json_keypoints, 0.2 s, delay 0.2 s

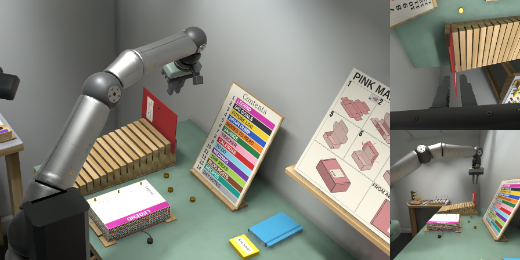R 374 -602 304, 38 1 -92, 0 100 1, 15. Camera -1069 356 1282, 68 -49 -54, -56 -83 6
{"arm": {"points": [328.4, -603.5, 414.7, 374.2, -619.6, 303.6, 374.2, -584.2, 304.1]}}

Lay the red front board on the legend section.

{"arm": {"points": [333.8, -604.2, 411.8, 379.0, -621.7, 300.6, 378.9, -586.3, 300.6]}}
